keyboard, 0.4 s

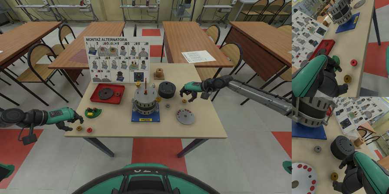R 242 500 394, 0 100 1, -70 -1 72, 23, tips 15 20 124, 15 73 125, 7 43 74, -10 40 66, -21 39 60. L -351 500 218, 0 100 -1, -72 0 -70, 23, tips 15 -21 124, 15 -73 125, 6 -43 74, -10 -40 66, -21 -39 59. Base. Head 0 48. Camera 1364, 0 78 63, 100 0 0

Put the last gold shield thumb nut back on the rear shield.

R> d2 f23 w1 L> d1 f22 s3 x1
